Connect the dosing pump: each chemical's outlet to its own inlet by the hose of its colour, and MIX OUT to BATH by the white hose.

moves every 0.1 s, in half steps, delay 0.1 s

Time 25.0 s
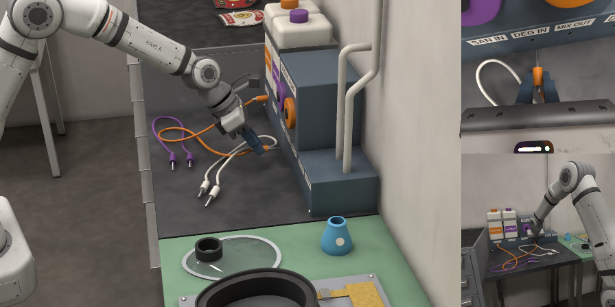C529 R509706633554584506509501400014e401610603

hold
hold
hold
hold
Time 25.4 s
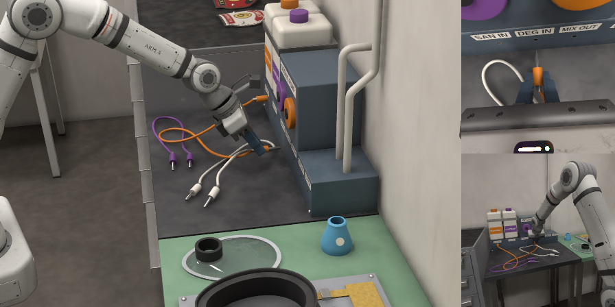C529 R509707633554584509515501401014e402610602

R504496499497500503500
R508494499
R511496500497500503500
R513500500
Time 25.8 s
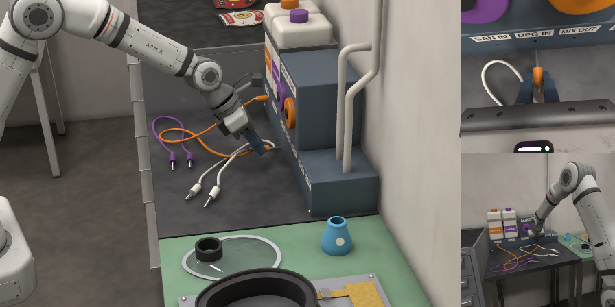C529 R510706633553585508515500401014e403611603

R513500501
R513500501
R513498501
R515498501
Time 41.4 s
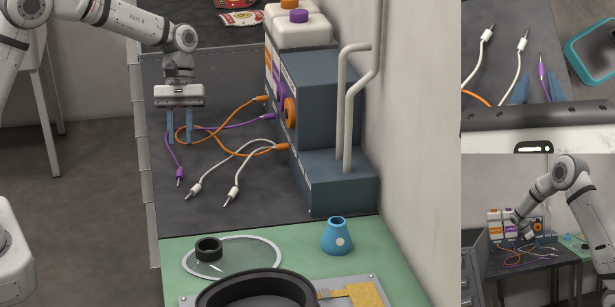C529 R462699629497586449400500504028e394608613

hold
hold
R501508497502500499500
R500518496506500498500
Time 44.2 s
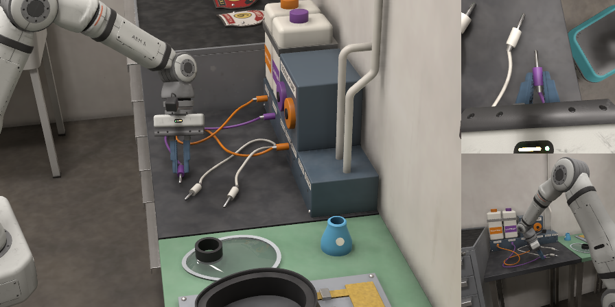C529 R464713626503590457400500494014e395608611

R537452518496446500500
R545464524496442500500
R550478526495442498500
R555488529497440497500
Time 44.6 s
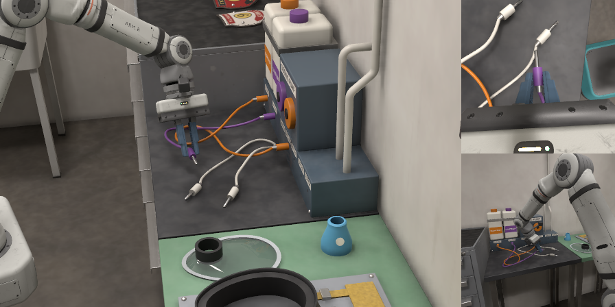C529 R471705630519589458409499458014e392607611

R559492532497440497500
R559494532497438497500
R559496532496440495500
R558496530498440494500
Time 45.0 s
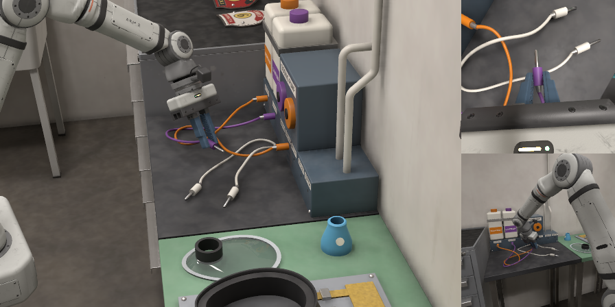C529 R481704635535587466431499428014e392607612

R559496532498440494500
R557498532499438496500
R556500530500440496500
R555504527500444496500
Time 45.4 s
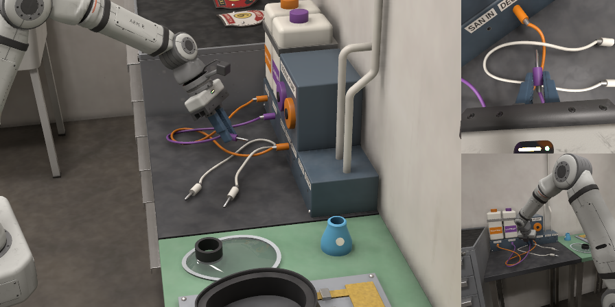C529 R494703643550585485471500404014e395608610

R551510524500448496500
R543516518500454496500
R535520513500464496500
R524516508501476497500
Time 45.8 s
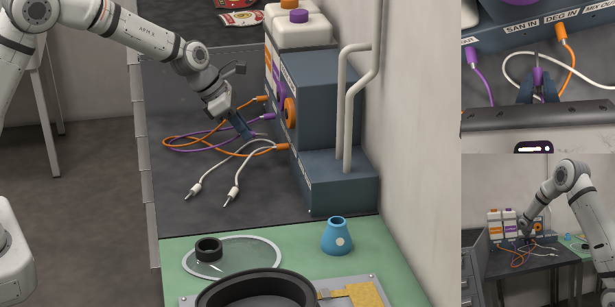C529 R504705647555583503505500400014e400611609

R515510507499484498500
R507504502
hold
hold
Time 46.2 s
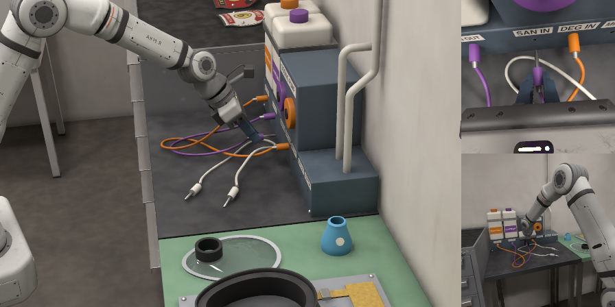C529 R507707648556583508514500401014e402612609

R500500500
hold
R502500499501498502500
R504498500500498506500
R508498504
R510498505
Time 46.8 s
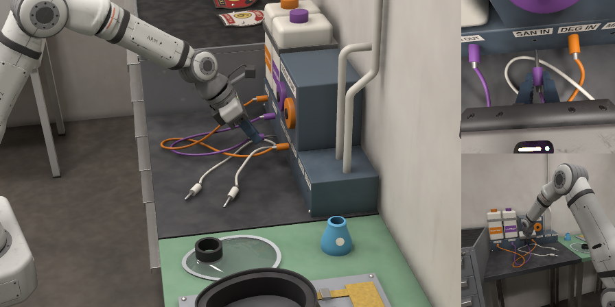C529 R507707648554584508515500401014e403612609

R511498502
R513500501
R513500501
R514500503
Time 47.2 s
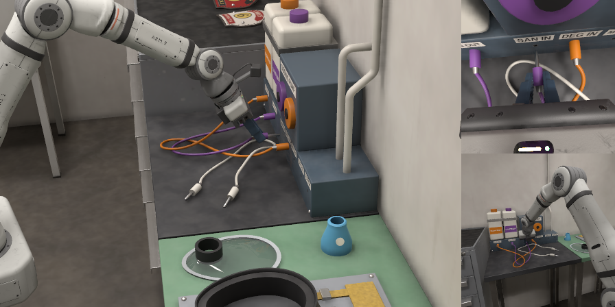C529 R509707649553584508515500401014e404613610

R515498501
R520500503
R525500504
R523502504
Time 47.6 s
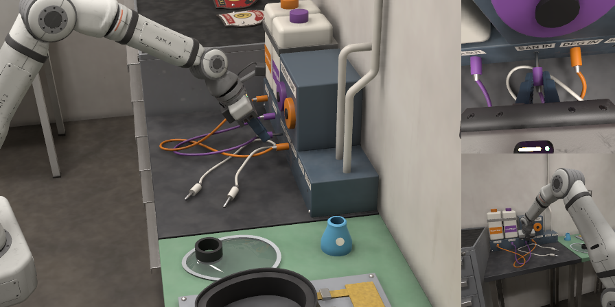C529 R512707649553584508515500401014e406615610

R525500504
R529502504501498497500
R529502504
R536502504502500495500
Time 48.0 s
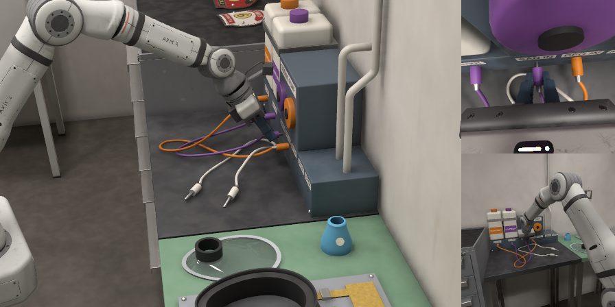C529 R516707650553585508515500401014e409617611

R538502505
R532502505
R529502504500498494500
hold
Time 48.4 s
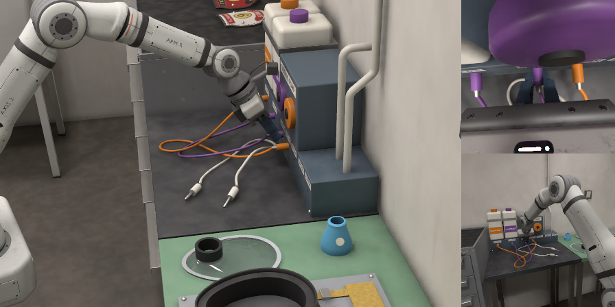C529 R518707650553585508515500401014e411619611

R523502504500500496500
R513502501501500497500
R505502502
R500502500502500499500
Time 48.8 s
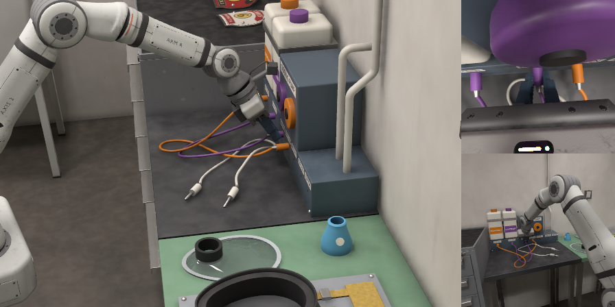C529 R518707650553584508515500401014e410618611

R496500500
hold
hold
hold
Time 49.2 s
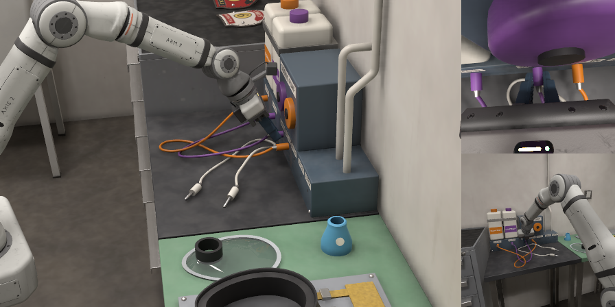C529 R518707650554584509515501401014e410618611

R498500501498500501514
hold
hold
hold
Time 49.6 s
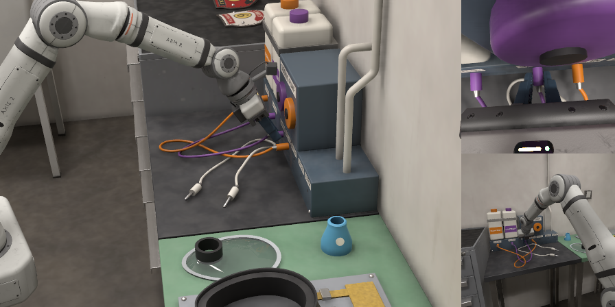C529 R518707650553584508515500401021e410618611

R496492500
R490484497
R483472494500504500500
R478464487501512502500
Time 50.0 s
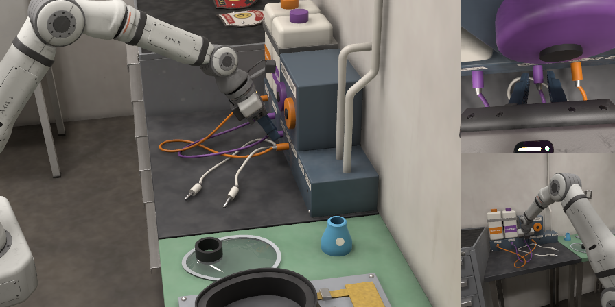C529 R516704650553584507514500401028e408616610

R475464477501526502500
R472470465501540502505
R473482455499558503500
R474490446499570503500
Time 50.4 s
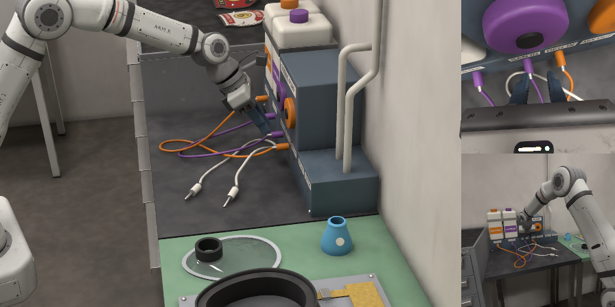C529 R511698643552585494488501401028e403613610

R477496443499576503500
R475498439501576502500
R473498439501578502500
R473498439501578502500
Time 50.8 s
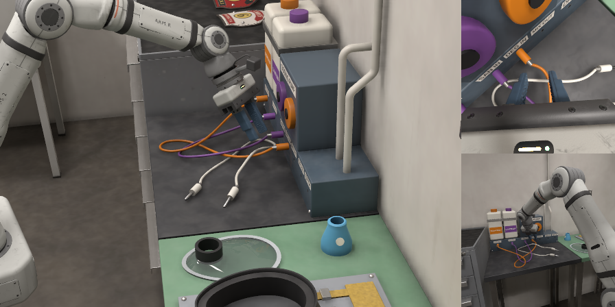C529 R506698631541586470440500420033e404614611

R474498441501578502500
R476498441501578502500
R474500441501578502500
R474504441503576501500
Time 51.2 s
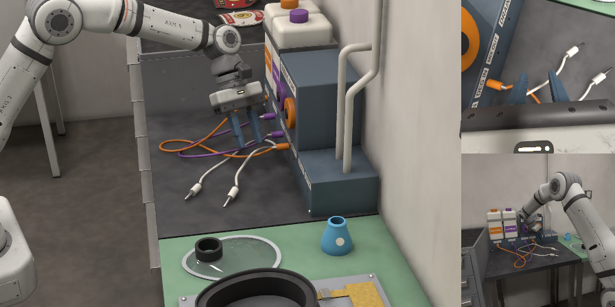C529 R501698620519587455408500462033e410618611

R473506439502576499500
R474506441502576499500
R476506447503570501500
R481506454503560501500
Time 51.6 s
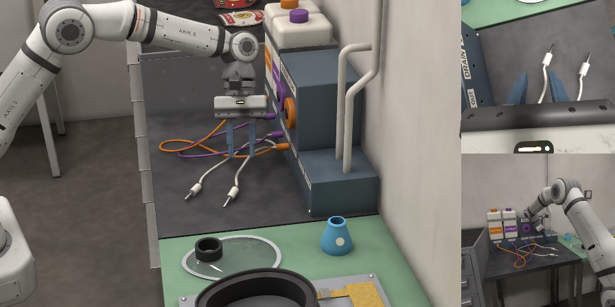C529 R497699609497588453400500507033e414620608

R485506465500542500500
R490502478500528500500
R495500491
R499500496500504500500
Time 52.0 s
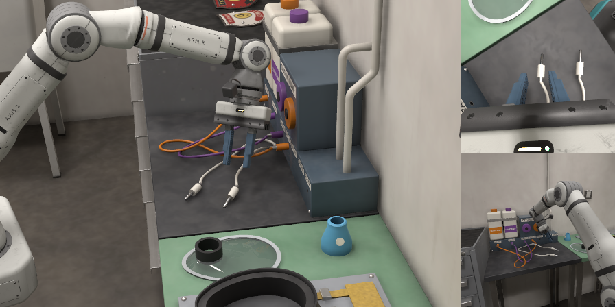C529 R494700603483589457406499534033e418623604

hold
hold
hold
R500508500502500499496
R497518499
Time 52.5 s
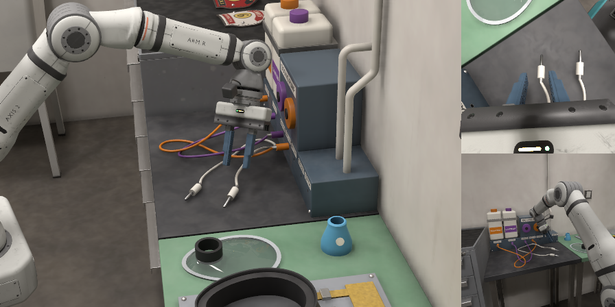C529 R494700603484588456406500534033e418623604

R495534498506500498500
R492546496508500497500
R492554495509502497500
R492556495508502497500
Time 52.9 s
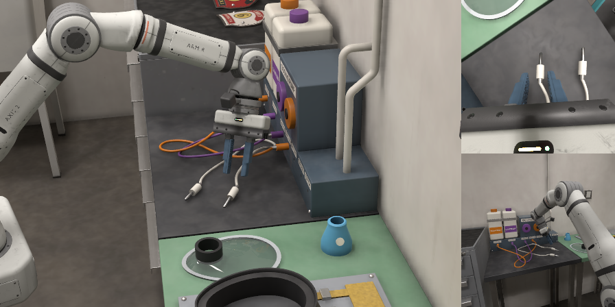C529 R493707602485590460406499535029e418623603

R493548494
R495536493
R498522494
R498512494
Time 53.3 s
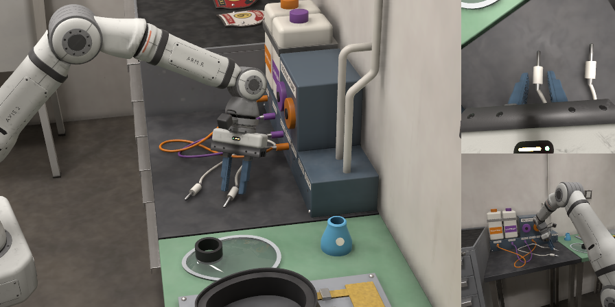C529 R492716601485591462406499535029e420624602

R499504498
hold
R500500500500500500471
hold
hold
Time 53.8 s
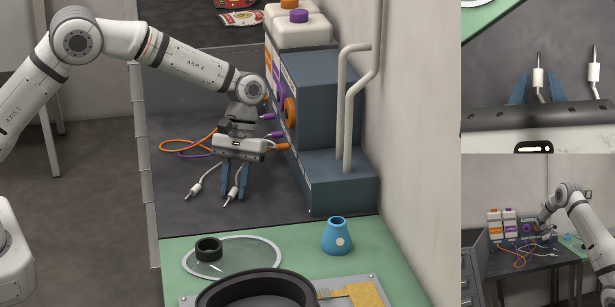C529 R492717601485591462406499535029e420624602

hold
hold
hold
hold
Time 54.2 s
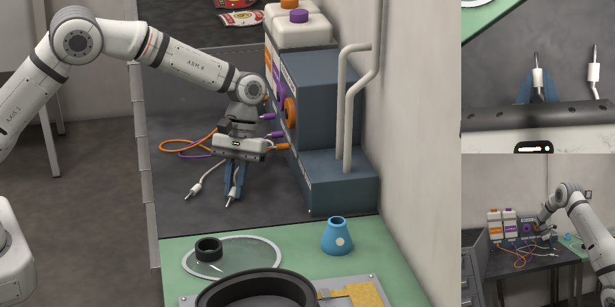C529 R492717601485591462406499535014e420624602

hold
R501494502500492500500
R503486503500484500500
R506472504498470501500
R508462505496458501500
R510458511494446500500
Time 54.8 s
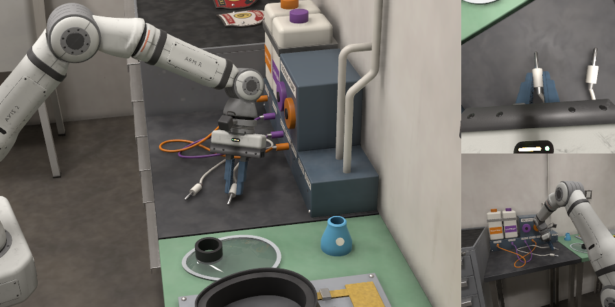C529 R493714601490591460402499521014e416621603

R514460514494438500500
R517470517493434498500
R517480517493434498500
R518488521493434498500
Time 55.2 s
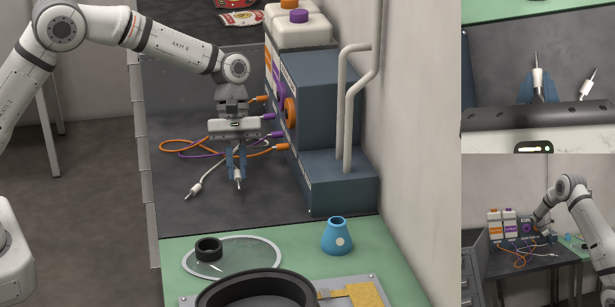C529 R496707604510589455402500479014e409615604

R520492520495434498500
R520496520495434498500
R518496521496434495500
R519496523496434495500
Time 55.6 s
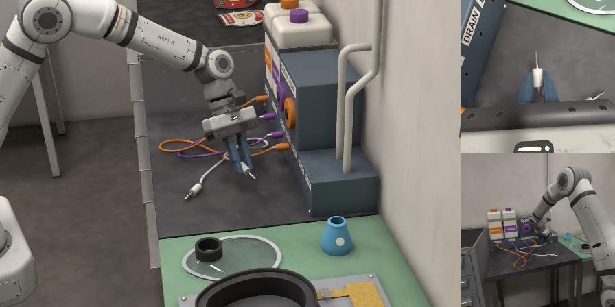C529 R500705608531587461422500438014e403611604

R518494521496434495500
R520496520496434495500
R520498520497434492500
R522500520499434492500
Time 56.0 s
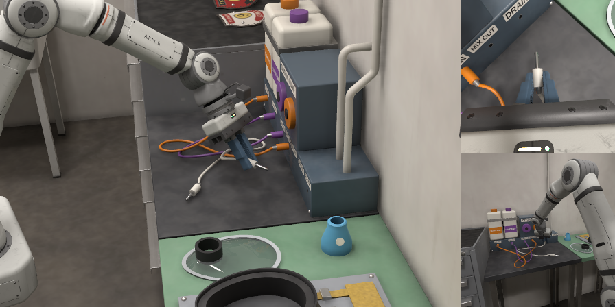C529 R503705612547584474452500412014e400609602

R524504519500434494500
R526510518500440496500
R526514514500448496500
R521514509500462496500
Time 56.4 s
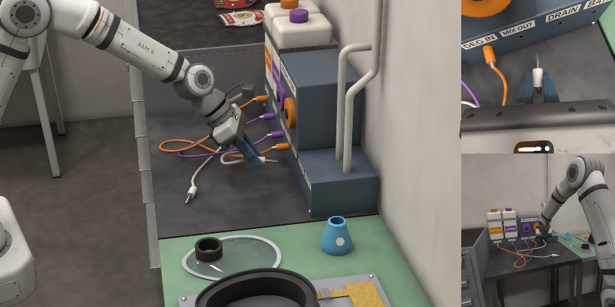C529 R509706617558581500499500400014e399608597

R515510505501474497500
R507504502499486498500
R503500501
hold
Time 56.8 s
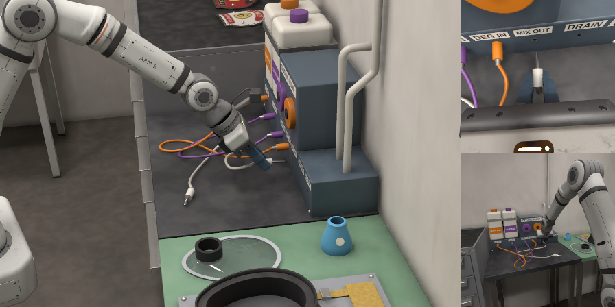C529 R511707617559580509514500401014e401609596

hold
hold
R502498499
R506498500499498498500
R511498500
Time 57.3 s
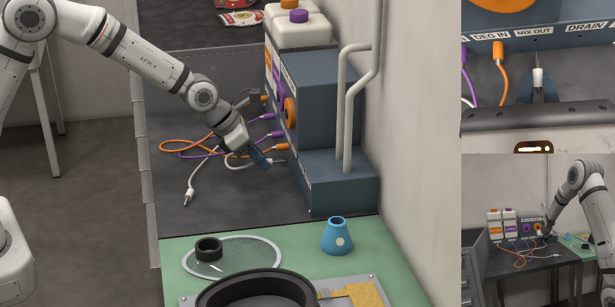C529 R512707618559580509514500401014e401609596

R513500501
R513500501
R513500501
R513500501
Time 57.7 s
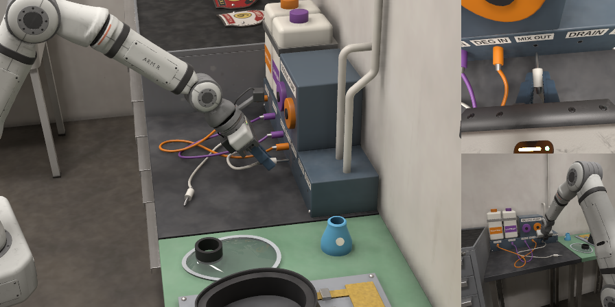C529 R514707618560580509515500401014e403610596

R516498503
R518498502
R520500503502500499500
R523500504
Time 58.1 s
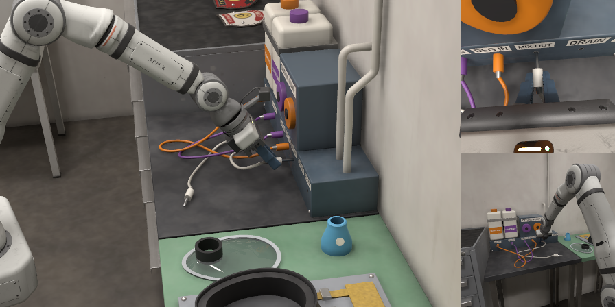C529 R517707618560580509515500401014e406611597

R527500503
R527500503499500498500
R531500503
R531500503500500496500
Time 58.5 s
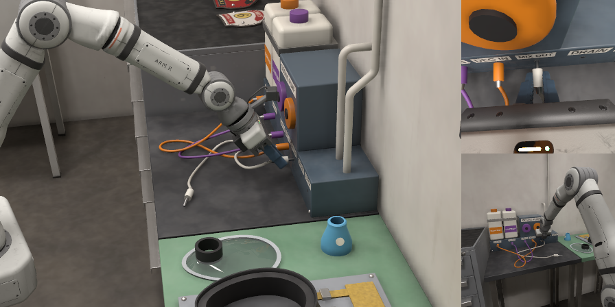C529 R521707619560580509515500401014e408613597

R540500504
R543500506502500493500
R543500506
hold
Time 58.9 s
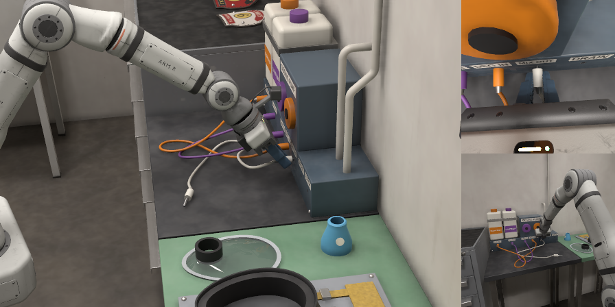C529 R523707619560580509515500401014e410615597

R527500503
R518500502500500496500
R509500501499500498500
R502500499
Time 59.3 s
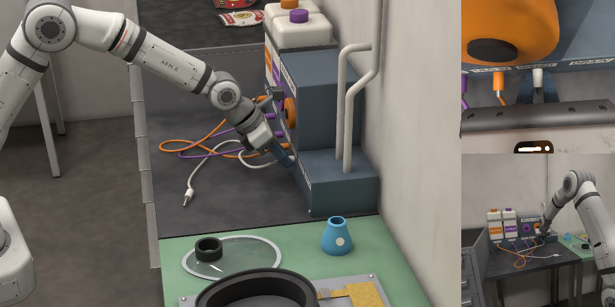C529 R524707619560580509515500401014e410615597

R496500500500500500500
hold
hold
hold
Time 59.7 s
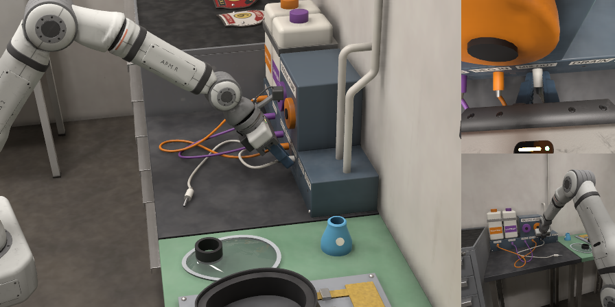C529 R524707619560579509515500401014e410614597

R500498500500500500500
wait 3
R497498499500500500514
R497500499
hold
hold
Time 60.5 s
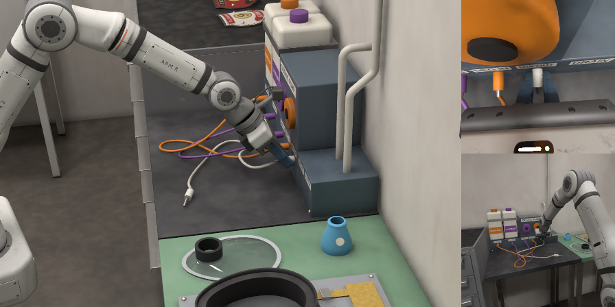C529 R524707619560579509515500401018e410614597

hold
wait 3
R496496500
R491490499
R485480499
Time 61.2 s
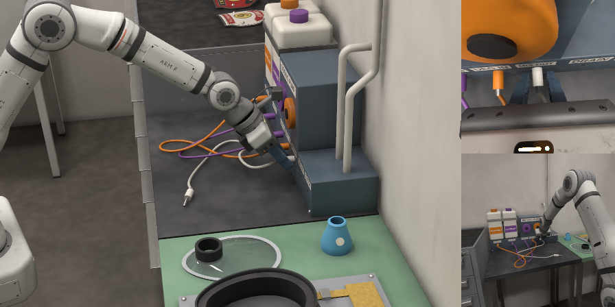C529 R523707619560579509515500401028e409614597

R480470497500504500500
R470466494499514503500
R461466493499528503500
R452472490499542503500
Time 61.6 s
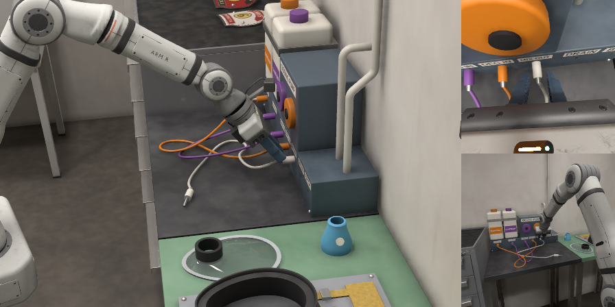C529 R518701618560580506509500400028e405611597

R446482488499556503500
R442488487501566502500
R440494488501572502500
R437494485501574504500
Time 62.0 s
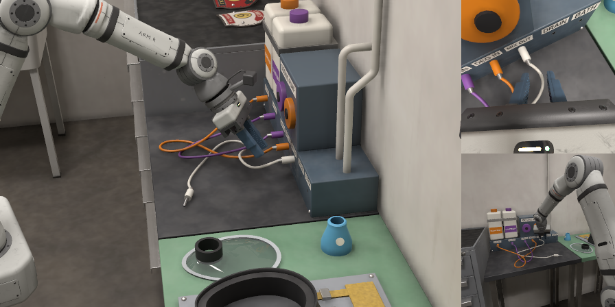C529 R506698616555581480465500406028e396607601

R437496485501576504500
R435498486501576504500
R436498488503576503500
R436498488503574503500
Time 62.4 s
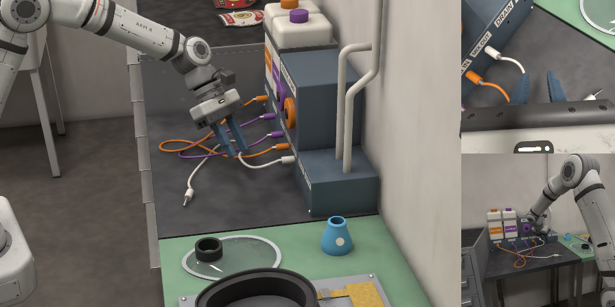C529 R493697613536583457423500436028e396607605

R436500488503574503500
R436504488503574503500
R435506486503574501500
R438506487504572500500
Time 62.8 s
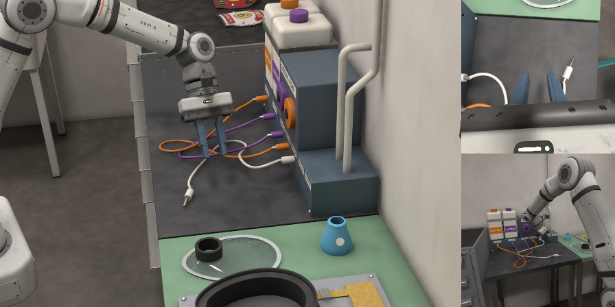C529 R480698610510584447402500481028e398609606

R443506489504566500500
R452504490503554501500
R466504494500538500500
R479502495500524500500
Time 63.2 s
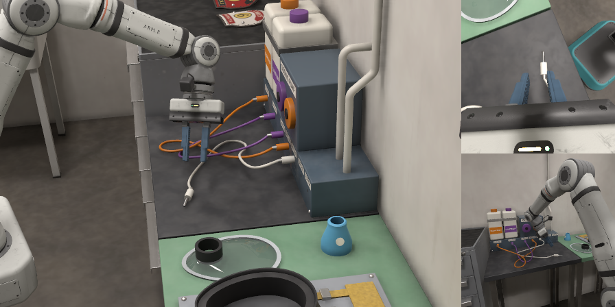C529 R471699608490586449402500520028e399609605

R490502497
R497500499
hold
hold
R499508498502500499500
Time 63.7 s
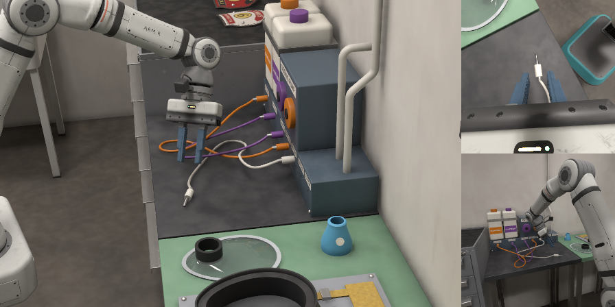C529 R469699608487586450403500524028e399609605

R499520496506498498500
R497536492508496499500
R496548489510494498500
R497558486510494498500
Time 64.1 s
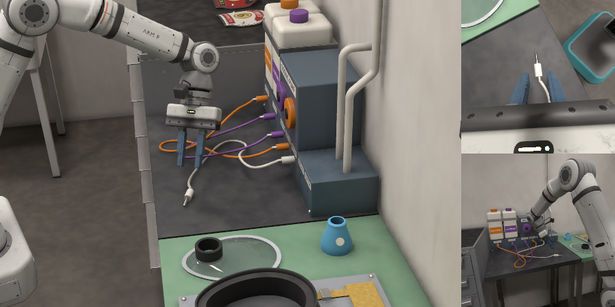C529 R469704607488588453403499523028e400609604

R497558486508494497500
R498548490506496498500
R497536491
R497524492
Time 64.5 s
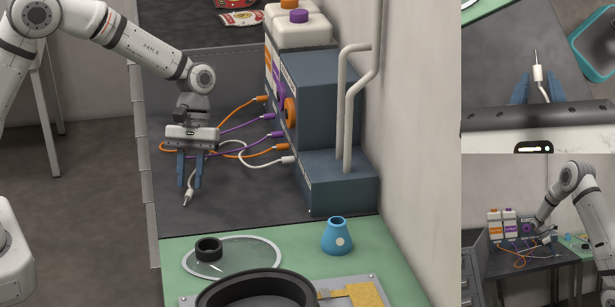C529 R469715604491590457402500519028e402610603

R499514496
R500506500
hold
R500500500500500500472
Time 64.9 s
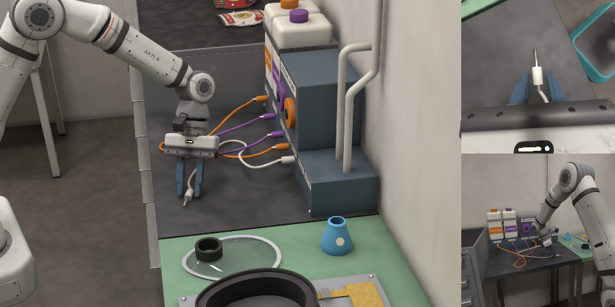C529 R468717603491590457402500519028e402610603

hold
hold
hold
hold
hold
